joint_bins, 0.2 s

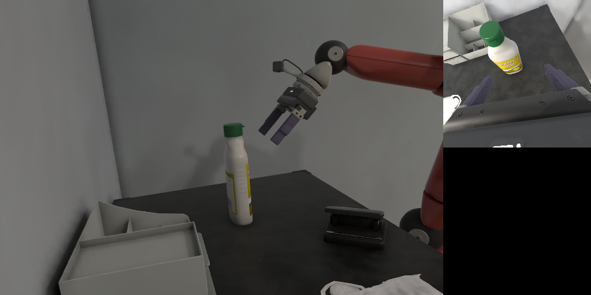R joints 28 -23 32 95 25 62 -17, 437 171 190, 65 26 -72, 37 -93 0, 110. Torso joints 181. Camera 330 961 348, 27 -94 -22, -96 -26 -10

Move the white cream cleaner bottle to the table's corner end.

114 129 126 147 144 89 110 255 128
